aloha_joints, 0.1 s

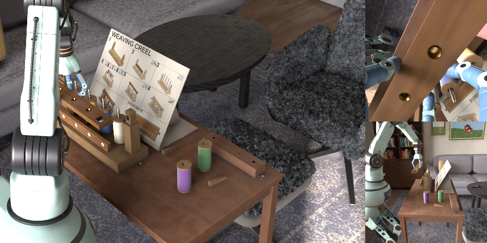R joints -51 20 108 -8 47 55, 280 359 218, 0 1 -100, 100 2 0, 58, tips 0 -44 147, 26 21 145, -27 21 145. Torso joints 268. Base. Camera -518 -1058 1229, 55 60 -58, 74 -68 0
[-0.892, 0.346, 1.879, -0.145, 0.828, 0.965, 0.41, 0.000, -0.044, 0.147, 0.026, 0.021, 0.145, -0.027, 0.021, 0.145, 0.268, 0.000, 0.000, 0.000]

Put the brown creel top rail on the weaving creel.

[-0.819, 0.379, 1.747, -0.128, 0.921, 0.872, 0.31, 0.000, -0.025, 0.143, 0.022, 0.009, 0.142, -0.025, 0.009, 0.143, 0.268, 0.000, 0.000, 0.000]
